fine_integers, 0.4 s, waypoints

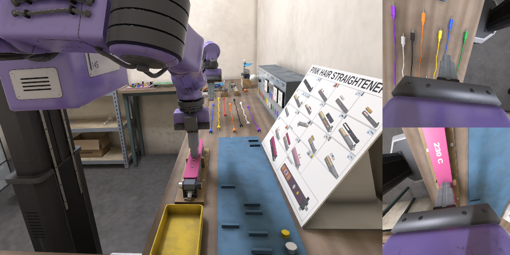R 357 -21 61, 1 0 -100, 100 -2 1, 0. L 403 415 122, -1 -34 -94, -100 2 0, 0. Base. Camera 423 -661 348, -10 94 -32, 99 9 -7
35686,-2100,6058,22369,21983,35,0,40294,41453,12166,20100,-20520,3546,0,0,0,0

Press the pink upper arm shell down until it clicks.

35777,1219,6909,22377,21977,8,8,40331,41446,12122,20100,-20516,3538,6,1,0,-5
